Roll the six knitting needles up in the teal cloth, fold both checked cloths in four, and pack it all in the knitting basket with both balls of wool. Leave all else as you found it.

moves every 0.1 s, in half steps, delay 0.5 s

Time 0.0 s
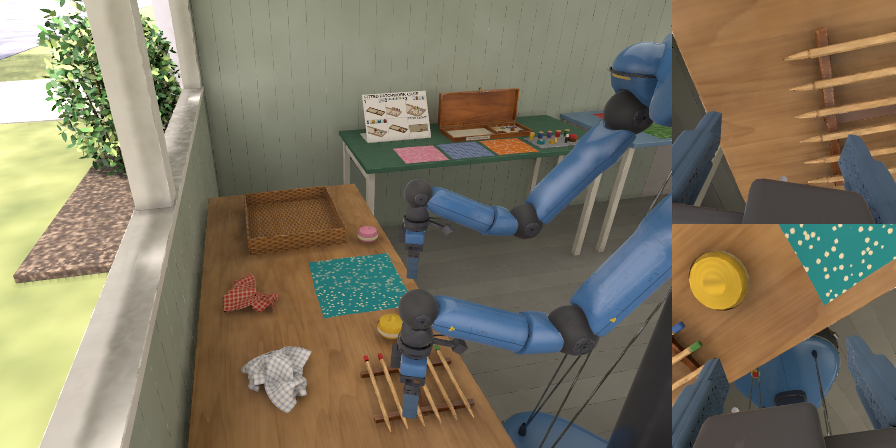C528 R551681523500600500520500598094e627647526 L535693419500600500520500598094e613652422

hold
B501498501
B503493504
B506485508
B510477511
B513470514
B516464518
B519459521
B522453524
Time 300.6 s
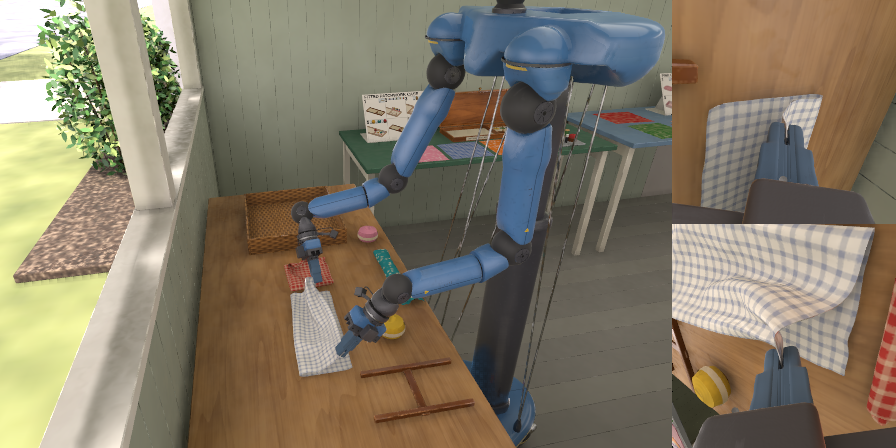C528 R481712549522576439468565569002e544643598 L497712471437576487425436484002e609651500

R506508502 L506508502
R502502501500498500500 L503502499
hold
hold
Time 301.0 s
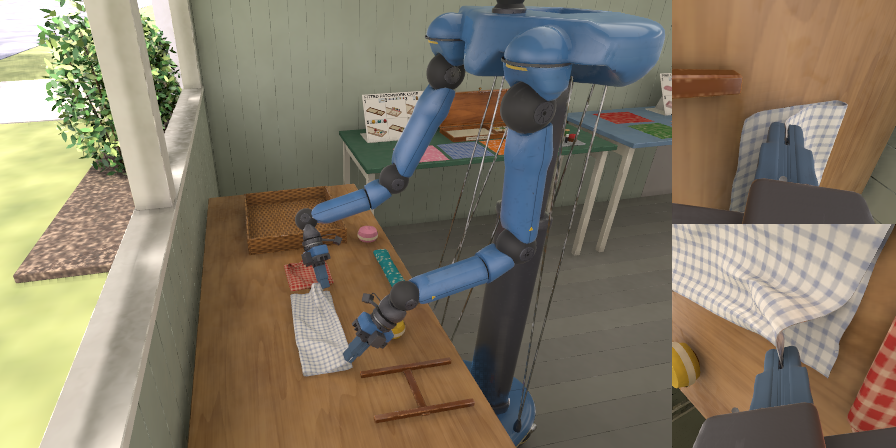C528 R487719550526576440453564561002e544644598 L502719472437576487425436483002e612651501

hold
R503502495 L499502497
R508506488 L499506494
R509508487 L500508493
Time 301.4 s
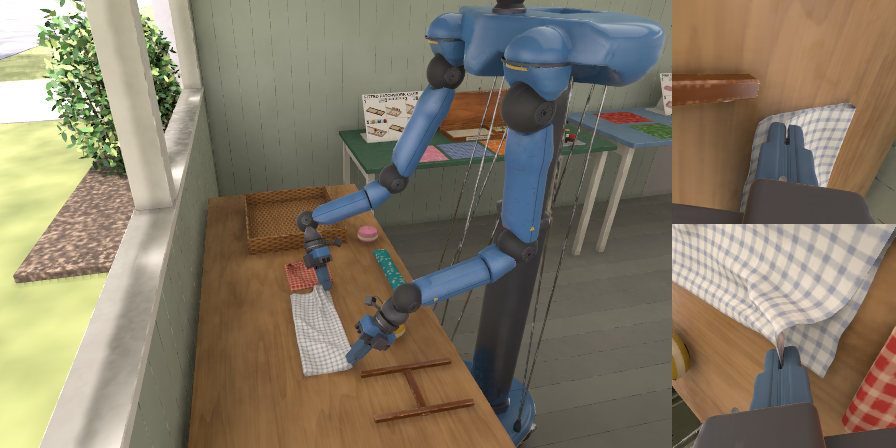C528 R488720551527576441449563558002e544644598 L503720472437576487425436483002e613650502

R507506490500500500516 L500506496500500500516
R503504495 L501504498
hold
hold
hold
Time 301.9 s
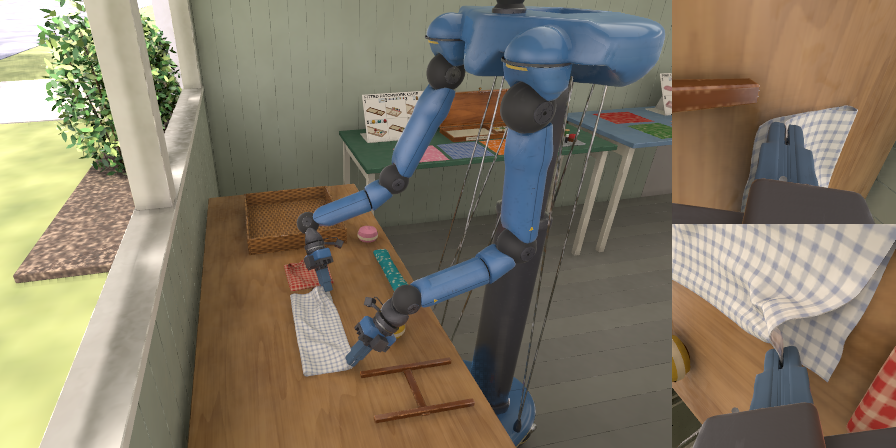C528 R489721549527576441449563558002e544644597 L503721471437576487425436484002e613651501

hold
R500498500
R501496503 L506496502
R500492507 L512492503499500497500
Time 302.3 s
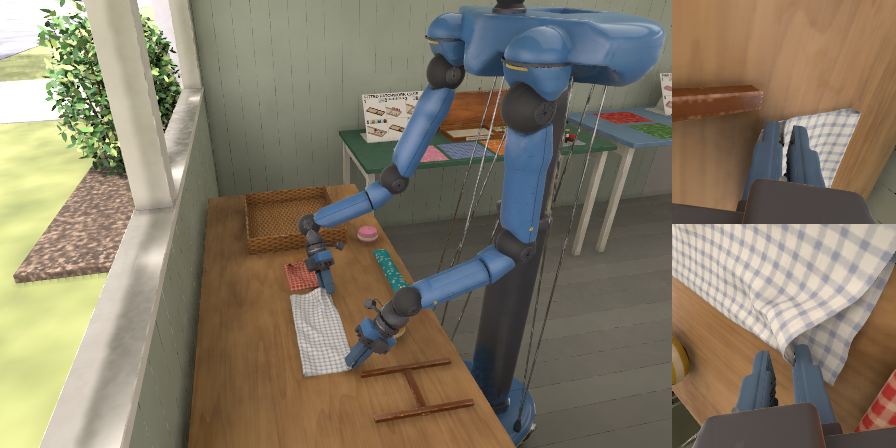C528 R489722548527576441449563559018e545644597 L503722471437576487425436484016e612651501

R499486513 L519490503
R500480519 L521486504501500498500
R498478522 L521484504502500497500
R499478523500500500505 L516482505500500496505
R498474525502502501500 L506478506496504495500
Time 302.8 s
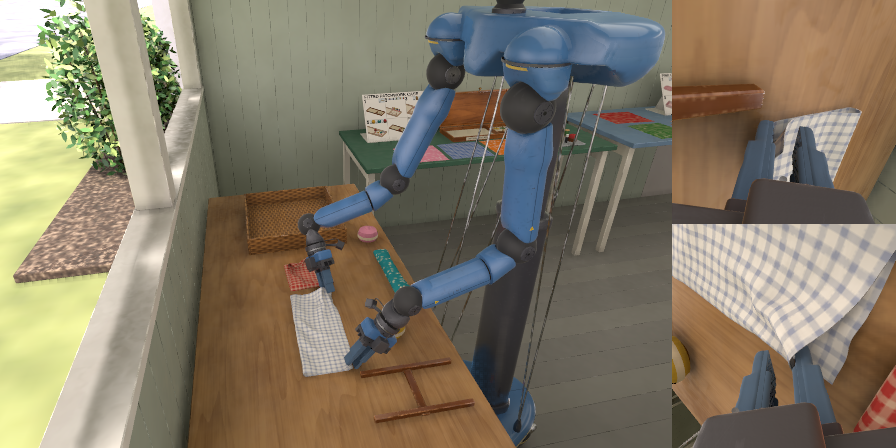C528 R489722548527576441449563558018e545644597 L504722471437577487425436484018e613651502

R497470527506504502509 L501474510493512493509
R497466531509506504500 L497470515490518489500
R498462537513510506513 L495464523487522487504
R498460539517512506500 L493460526485528486500
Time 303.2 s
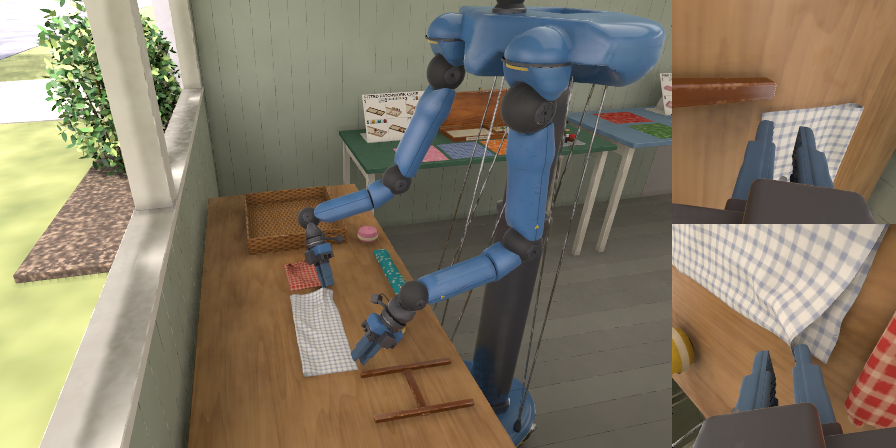C528 R489717553527576441449563559018e547645598 L509718472439578487423438483018e617650503

R497460538519512507504 L494462527486528484505
R496462536517512506500 L494464527486528484500
R498466532516510505504 L493466526487526487504
R498474525513508506500 L494474520489520488500
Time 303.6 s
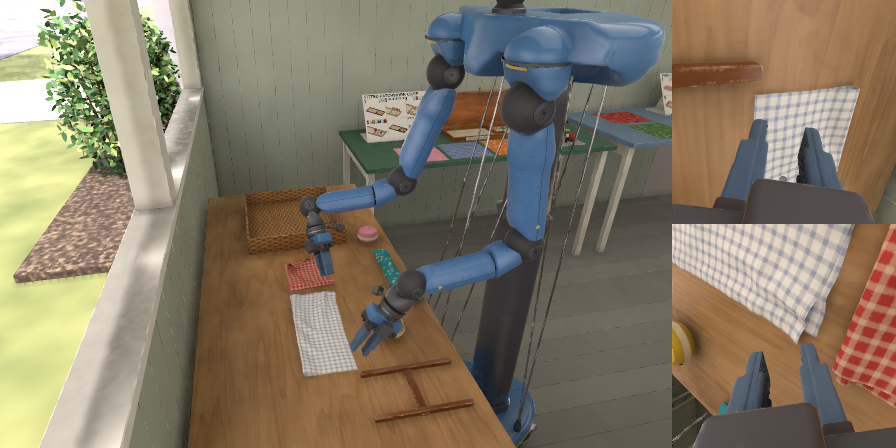C528 R488710559522580444450558564032e552647601 L509712475443582488418443495031e618650503

R498482518509506504500 L496482514491514492500
R499490509 L499490509
R501496503502502501500
R500498500
